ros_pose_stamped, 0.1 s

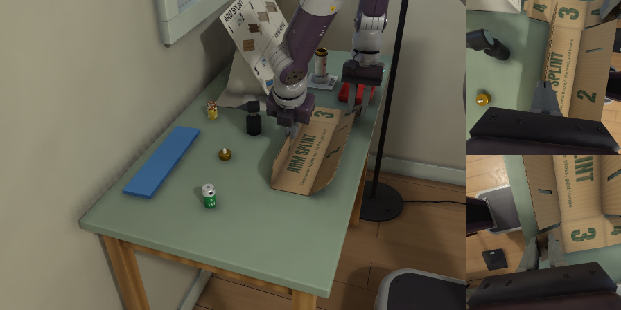R 363 -164 40, 1 18 -98, 100 -4 0, 21. L 490 22 68, 5 -39 -92, -100 4 -8, 2. Base. Camera 283 862 620, 32 -75 -58, -93 -35 -6
right_pose: {position: {x: 0.3626, y: -0.1641, z: 0.0399}, orientation: {x: -0.717, y: -0.691, z: -0.065, w: 0.062}}
right_gripper: {position: 0.0215}
left_pose: {position: {x: 0.4900, y: 0.0223, z: 0.0678}, orientation: {x: 0.673, y: -0.713, z: 0.162, w: 0.115}}
left_gripper: {position: 0.0022}
base: {forward: 0.0000, left: 0.0000, turn_left: 0.000}

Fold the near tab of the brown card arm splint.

right_pose: {position: {x: 0.3512, y: -0.1649, z: 0.0288}, orientation: {x: -0.718, y: -0.690, z: -0.065, w: 0.065}}
right_gripper: {position: 0.0203}
left_pose: {position: {x: 0.4854, y: 0.0207, z: 0.0573}, orientation: {x: 0.666, y: -0.721, z: 0.152, w: 0.121}}
left_gripper: {position: 0.0003}
